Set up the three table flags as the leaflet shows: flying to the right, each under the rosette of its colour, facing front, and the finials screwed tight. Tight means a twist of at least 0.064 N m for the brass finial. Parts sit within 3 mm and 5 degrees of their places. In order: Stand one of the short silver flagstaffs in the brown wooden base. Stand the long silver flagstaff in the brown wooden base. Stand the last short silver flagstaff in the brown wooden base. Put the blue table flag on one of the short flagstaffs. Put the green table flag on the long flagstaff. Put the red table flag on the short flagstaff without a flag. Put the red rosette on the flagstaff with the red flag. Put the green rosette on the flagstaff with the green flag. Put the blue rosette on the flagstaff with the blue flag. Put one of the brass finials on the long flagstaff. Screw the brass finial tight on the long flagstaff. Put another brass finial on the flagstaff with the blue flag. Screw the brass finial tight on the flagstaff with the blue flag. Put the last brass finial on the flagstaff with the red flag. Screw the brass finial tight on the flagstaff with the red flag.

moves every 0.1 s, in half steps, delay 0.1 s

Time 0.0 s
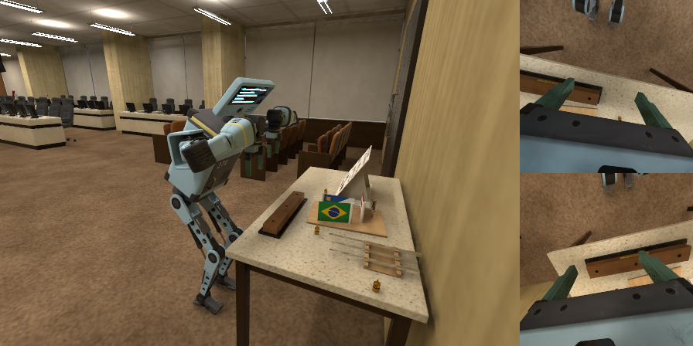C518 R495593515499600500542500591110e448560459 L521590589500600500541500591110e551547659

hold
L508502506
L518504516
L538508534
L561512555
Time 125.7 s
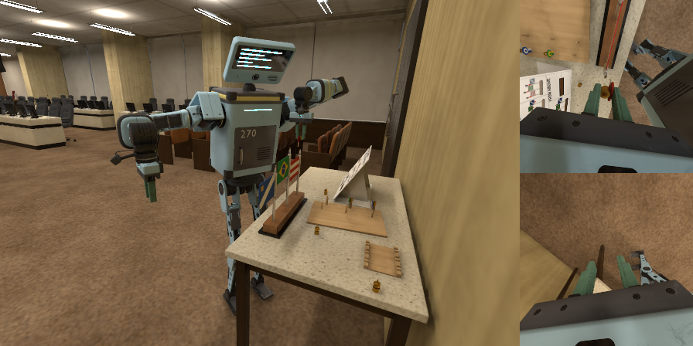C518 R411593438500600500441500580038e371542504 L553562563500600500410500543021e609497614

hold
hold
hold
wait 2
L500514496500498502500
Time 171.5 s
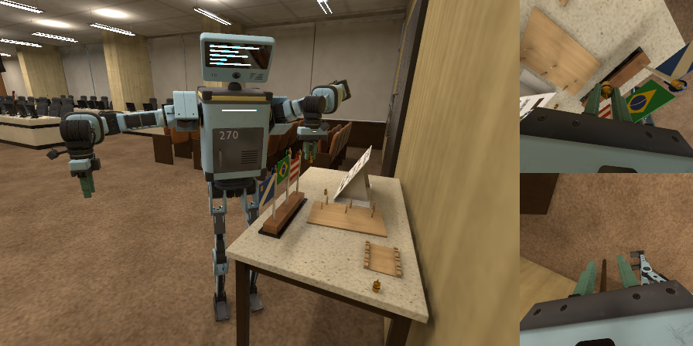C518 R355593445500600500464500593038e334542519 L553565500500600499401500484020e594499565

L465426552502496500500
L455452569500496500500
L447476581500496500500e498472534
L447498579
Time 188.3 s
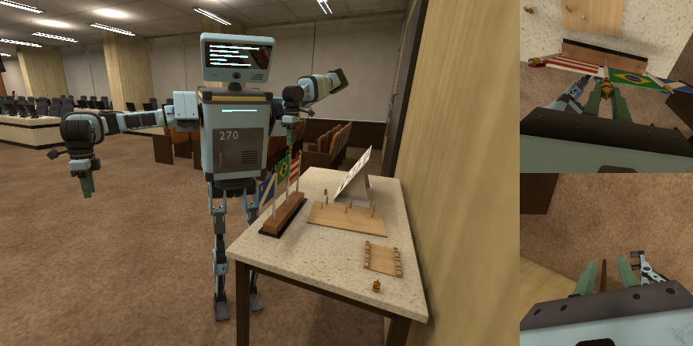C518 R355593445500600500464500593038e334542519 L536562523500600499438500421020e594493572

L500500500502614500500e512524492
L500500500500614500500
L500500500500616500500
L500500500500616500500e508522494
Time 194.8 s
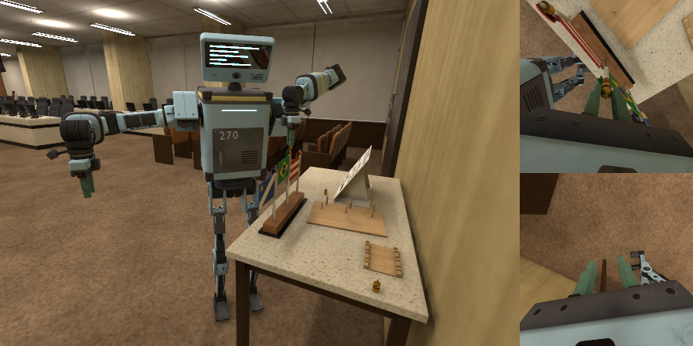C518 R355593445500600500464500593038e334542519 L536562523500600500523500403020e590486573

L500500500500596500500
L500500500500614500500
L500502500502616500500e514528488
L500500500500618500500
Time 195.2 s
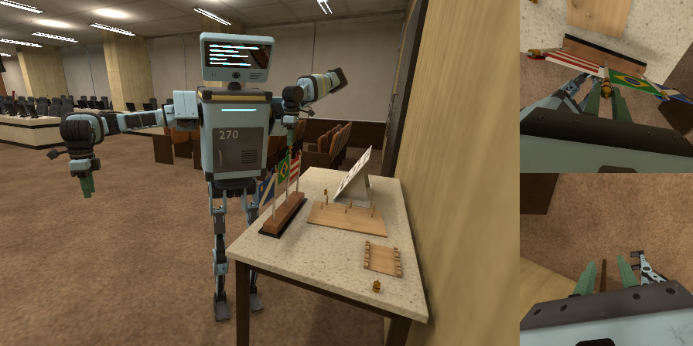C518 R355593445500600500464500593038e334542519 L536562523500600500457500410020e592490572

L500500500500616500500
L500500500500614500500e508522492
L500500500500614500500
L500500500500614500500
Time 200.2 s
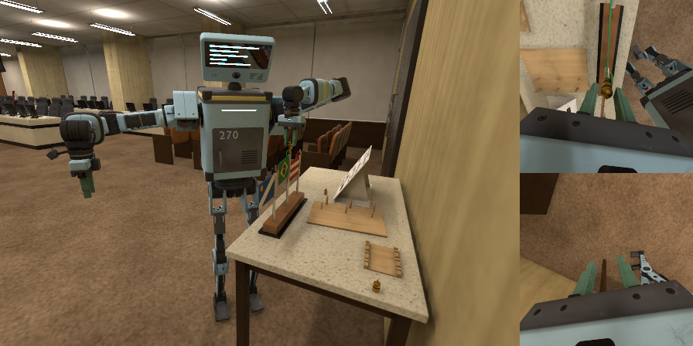C518 R355593445500600500464500593038e334542519 L536562523500600500406500534029e597500569

L502500500498384500500
L500500502500386500500
L500500500500386500500e488476506
L500500500500386500500
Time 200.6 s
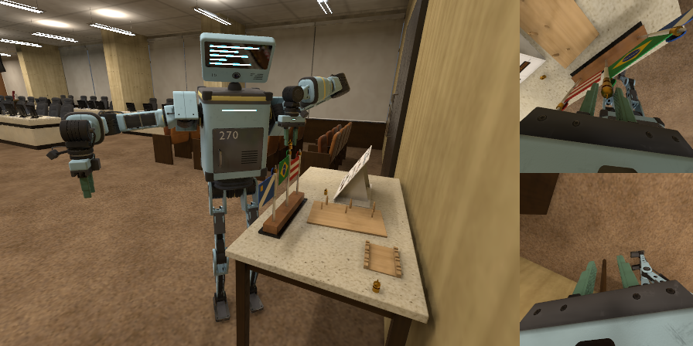C518 R355593445500600500464500593038e334542519 L536562524500600500408500460029e595496570

L500498500498384500500
L500500500500384500500e484470510
L500500500500384500500
L500498500500392500496
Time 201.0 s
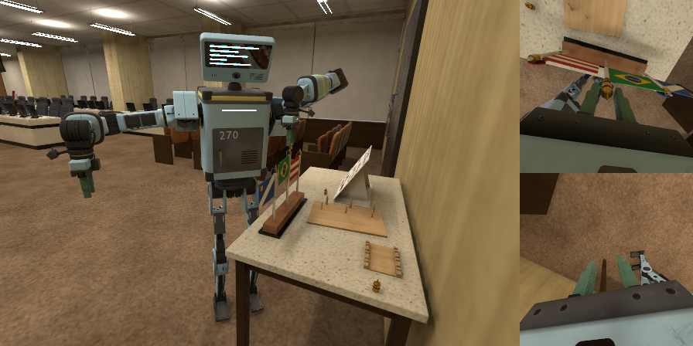C518 R355593445500600500464500593038e334542519 L536562523500600500482500402029e591488573

L500502500500432500500
L500500500500476500496
hold
L500500500500502500496
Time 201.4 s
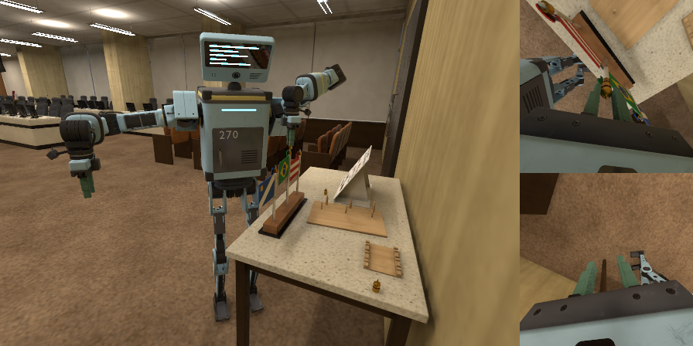C518 R355593445500600500464500593038e334542519 L536562524500600500523500403021e590486573

hold
hold
hold
L500500500500546500496
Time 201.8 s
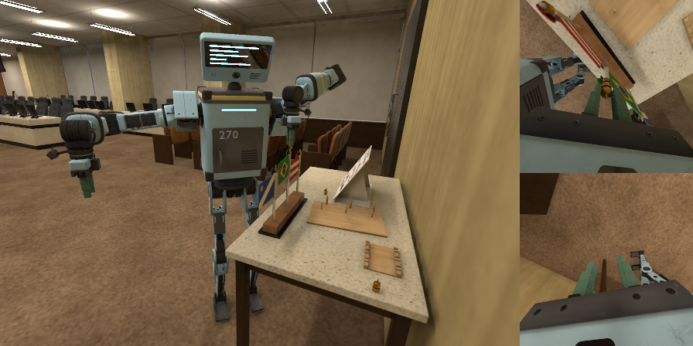C518 R355593445500600500464500593038e334542519 L536562523500600500522500403020e590486573

L500500500500594500500e514522494
L500500500500614500500
L500500500500614500500
L500500500500612500500e512522494
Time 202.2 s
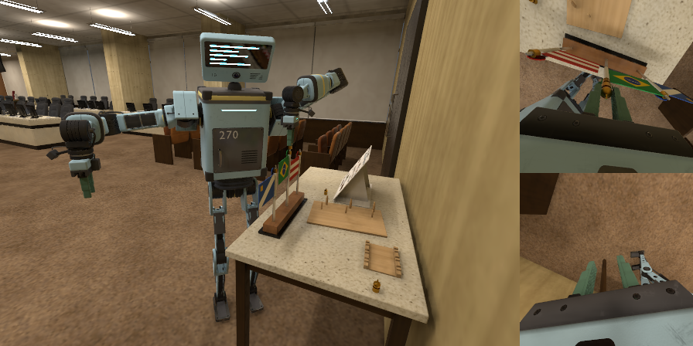C518 R355593445500600500464500593038e334542519 L536562524500600500458500409019e592490572

L500500500500614500500
L500500500500614500500
L500500500500614500500e510522494
L500500498500612500500
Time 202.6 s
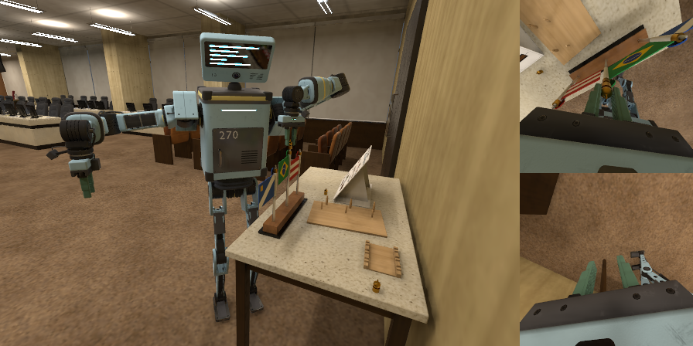C518 R355593445500600500464500593038e334542519 L536562524500600500402500482019e596497570

L500500500500614498500
L500500500500614498500e506518492
L500500500500614500500
L500500500500614500500
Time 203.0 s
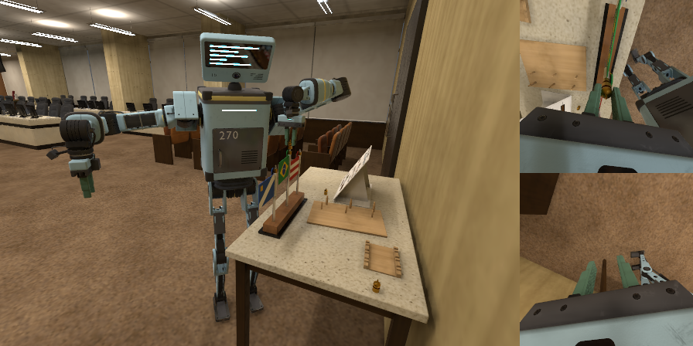C518 R355593445500600500464500593038e334542519 L536562524500600500422500562019e598502569

L500500500500614498500e504516494
L500500500500612498500
L500500498500612500500
L500500498502614500500e504516494
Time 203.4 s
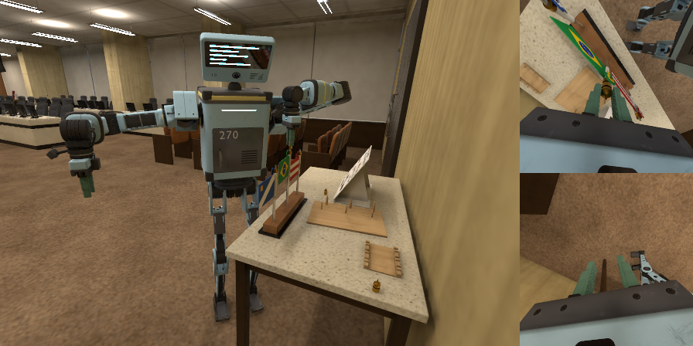C518 R355593445500600500464500593038e334542519 L536562524500600500494500600019e599506567

L500500500500612500500
L500500500500600500500
L500500500500588500500
L500500500500582498500e500506494
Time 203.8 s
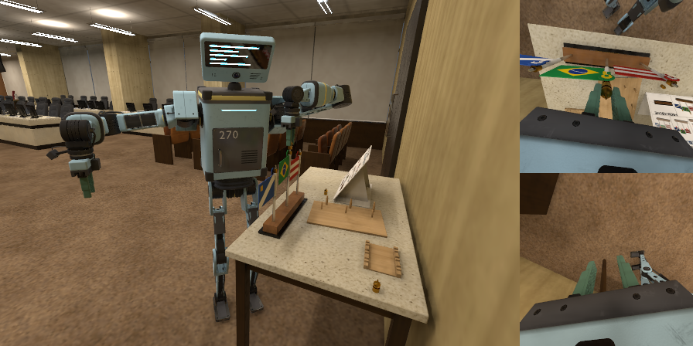C518 R355593445500600500464500593038e334542519 L536562524500600500564500577019e600510566

L500500500500580498500
L500500500500580500500
L500500500500582500500
L498500500500582500500e500508496
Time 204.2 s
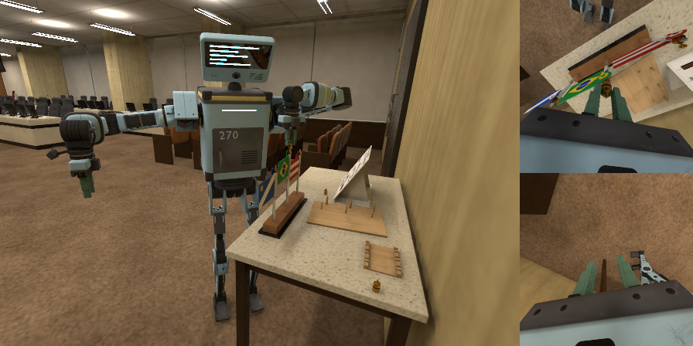C518 R355593445500600500464500593038e334542519 L536562523500600499594500534020e600512565

L498500500502580500500
L498500500502580500500
L500500500500582500500e500510496
L500500500500582500500
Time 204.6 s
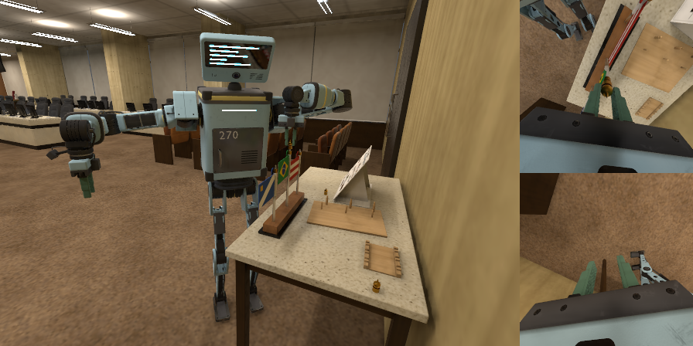C518 R355593445500600500464500593038e334542519 L536562523500600500595500468020e600514564

L500500502500576498514
L500500500500548498500
hold
hold
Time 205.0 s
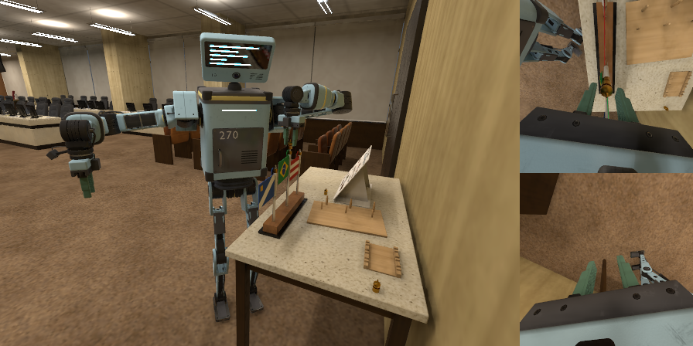C518 R355593445500600500464500593038e334542519 L536562523500600500577500436034e600516563

hold
hold
L500482500
L502464502
L512450512500492500500e504474522
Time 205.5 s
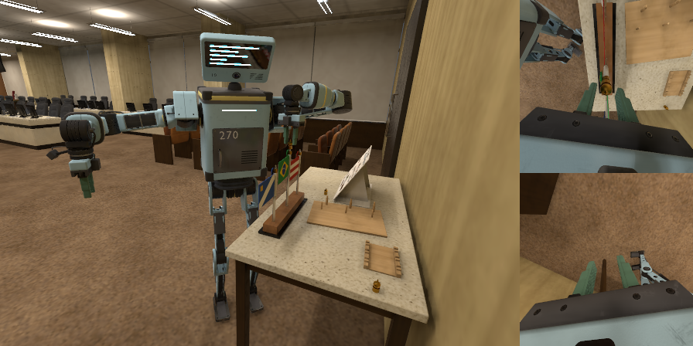C518 R355593445500600500464500593038e334542519 L536559524500600500577500437034e600515564

L528448526500482500500e513476544
L553464553500464500500e529494576
L573486575500448500500e541516608
L585500585500442500500e540534628
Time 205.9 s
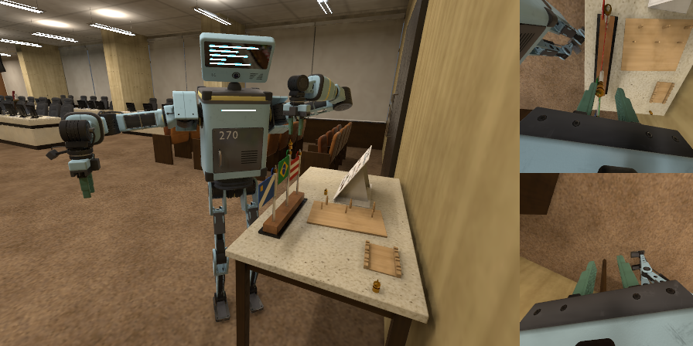C518 R355593445500600500464500593038e334542519 L544551532500600500588500453034e603512573

L587500585500440500500e530542636
L587500587500438500500e516550636
L583500583500442500500
L565500565500454500500
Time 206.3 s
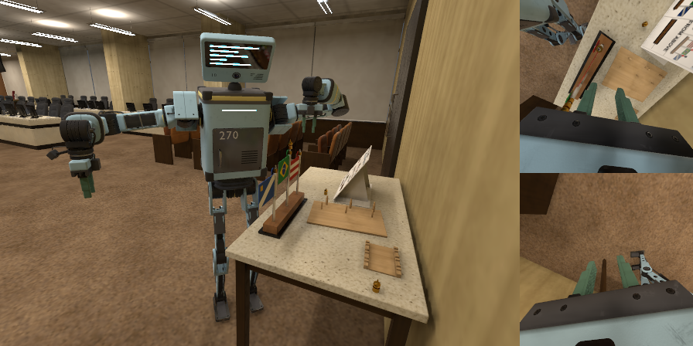C518 R355593445500600500464500593038e334542519 L562551551500600499600500496034e609521602

L547500547502468498500
L538500534502474498500
L534500532502476500500
L534500532500476500500
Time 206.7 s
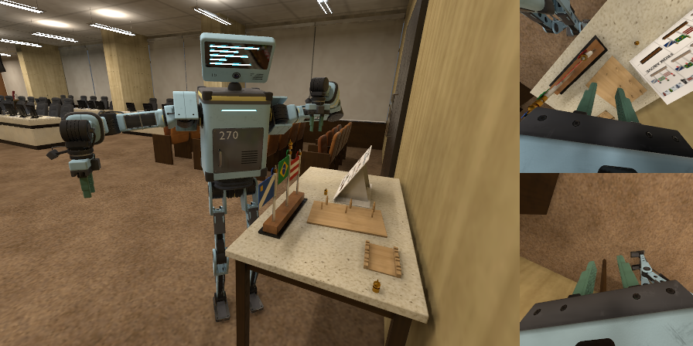C518 R355593445500600500464500593038e334542519 L572551561500600499598500520034e608529619

L530502530500478500500e483512546
L526502526500482500500e483502544
L526500524502484498500e484494542
L524500524502484498500
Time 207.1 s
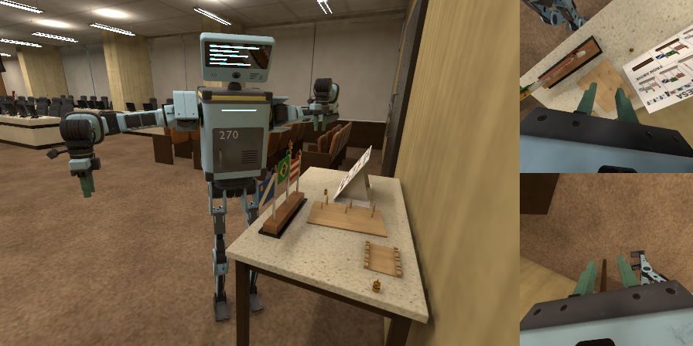C518 R355593445500600500464500593038e334542519 L579551568500600500593500536034e604532631

L524500524500484500500
L526498524498482500500
L526500524500482500500e482500538
L536510536500470500500e463490562
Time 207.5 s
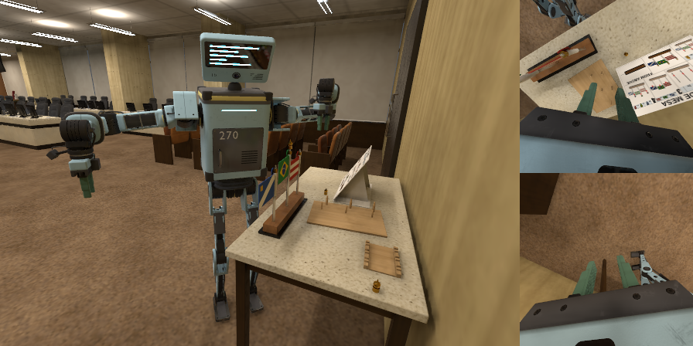C518 R355593445500600500464500593038e334542519 L584551573500600499588500548034e600532639

L553524553500452502503e437476593
L555544555500442500500e423458597
L543566545500440500505e423444581
L530592528500440500500e441452553
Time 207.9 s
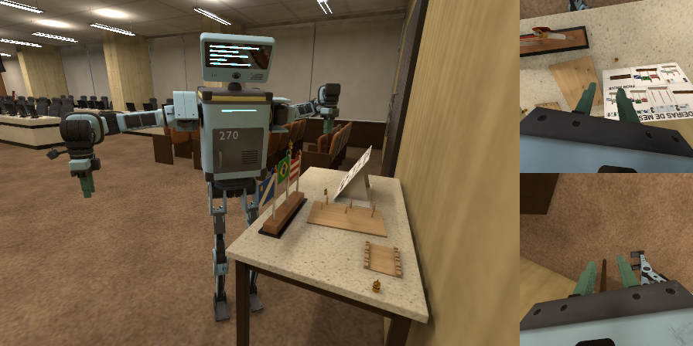C518 R355593445500600500464500593038e334542519 L593558583500600500566500575042e589527654

L518610514500440498503e466476530
L512620508498440498500e484492514
L510622508498440500503e498498502
L508620508498440500500e508504494
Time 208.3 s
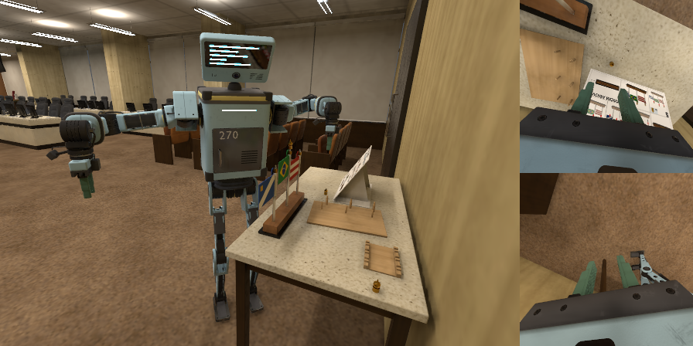C518 R355593445500600500464500593038e334542519 L598585587500600500521500598048e580520661

L506622506498440500500e518510484
L506622504498440500500e526514478
L508624506498440500500e530520474
L508620508500442500500e534526466
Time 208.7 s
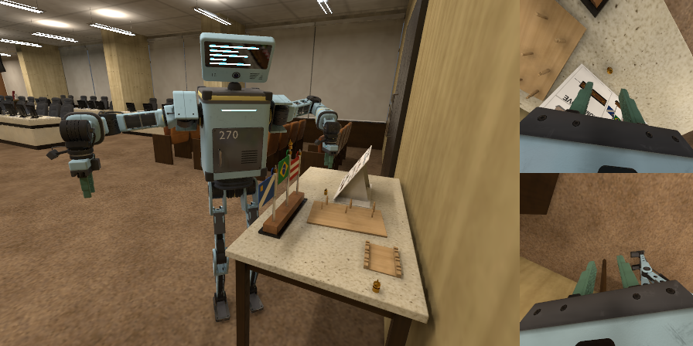C518 R355593445500600500464500593038e334542519 L600612589500600500476500597048e586523657

L508612506500444500500e536530462
L506588504498454500500e530526468
L504558504498470500500e520518478
L502530502500484500500
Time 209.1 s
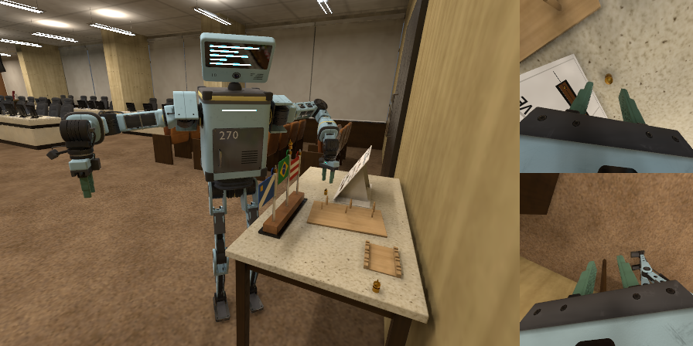C518 R355593445500600500464500593038e334542519 L601630591500600500447500585048e591528651

L500512500
hold
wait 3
L500498502
L498496504
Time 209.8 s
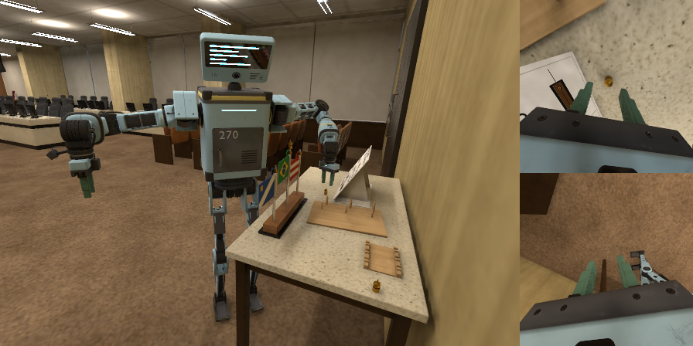C518 R355593445500600500464500593038e334542519 L602633591500600500443500582048e593529650

hold
hold
hold
L502518506
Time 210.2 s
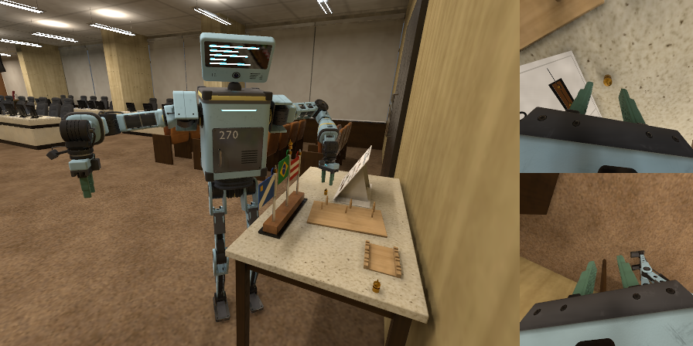C518 R355593445500600500464500593038e334542519 L601632591500600500443500582048e592529650

L504534510500500500497
L502540508
L500538502500500500497
L500538500500500500497
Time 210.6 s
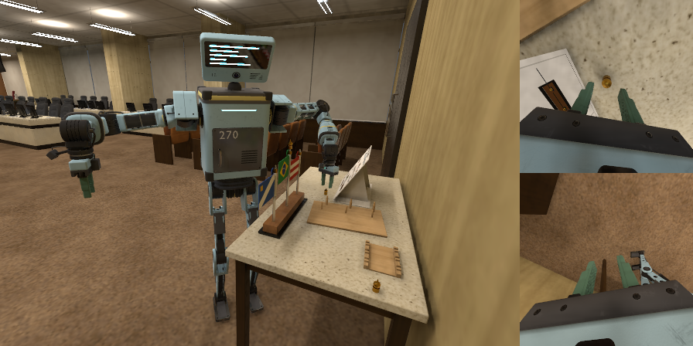C518 R355593445500600500464500593038e334542519 L602639593500600500443500582044e595530646

L500536500
L500526500500500500496
L500518500e504510494
hold
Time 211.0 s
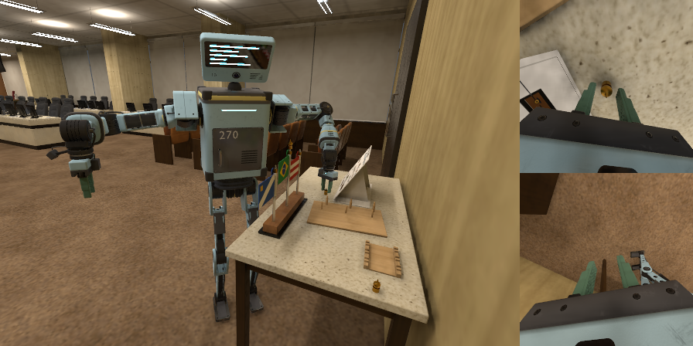C518 R355593445500600500464500593038e334542519 L602646593500600500443500582038e598533642

L500502500
hold
hold
L500500500500500500497
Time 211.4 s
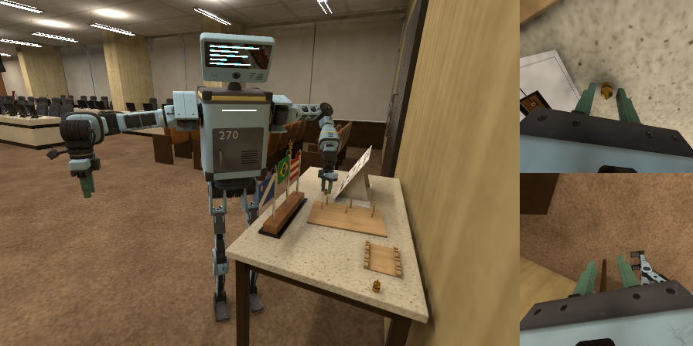C518 R355593445500600500464500593038e334542519 L602646593500600500443500582038e598533643

hold
L500500500500500500497
hold
L500500500500500500497
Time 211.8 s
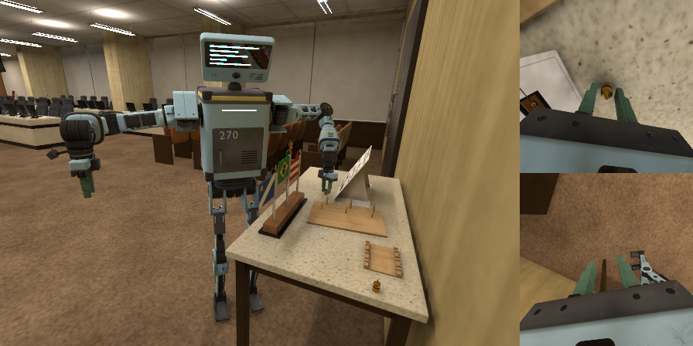C518 R355593445500600500464500593038e334542519 L602646593500600500443500582031e598533643

hold
L500500500500500500497
hold
L500500500500500500497
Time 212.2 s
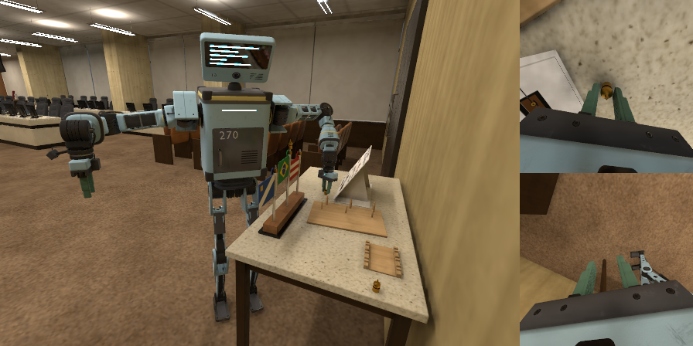C518 R355593445500600500464500593038e334542519 L602646593500600500443500582025e598533643

hold
L500500500500500500497
hold
L500500500500500500497
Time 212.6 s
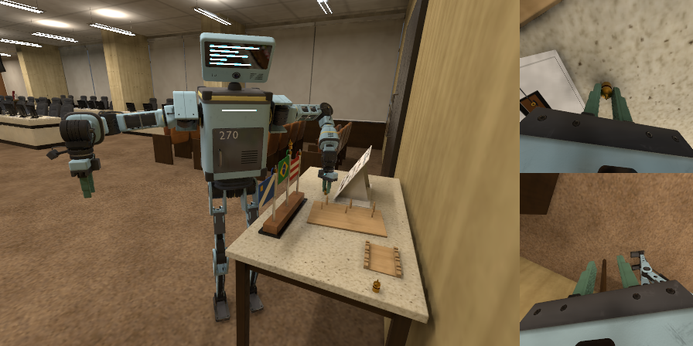C518 R355593445500600500464500593038e334542519 L602646593500600500443500583020e598533643

hold
L500500500500500500497
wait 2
L500484500
L500466500
L500454502
L500454502
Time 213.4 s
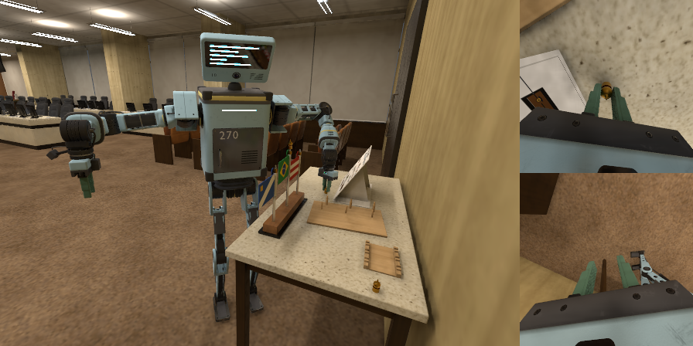C518 R355593445500600500464500593038e334542519 L602642593500600500444500583020e595531647

L500470500
L500490500
hold
hold
